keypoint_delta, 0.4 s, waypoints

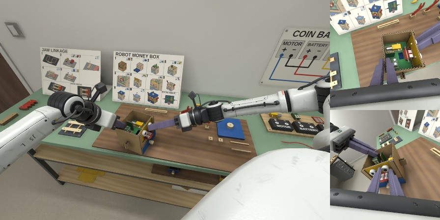R -52 451 424, -91 39 8, 32 58 75, 22. L -185 437 423, 23 82 52, 92 0 -40, 9. Base. Head -39 40. Camera 558, 0 64 77, 100 0 0

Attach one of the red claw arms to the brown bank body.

R500500500495491489504509512 L500500500511500495490500504 B500500500
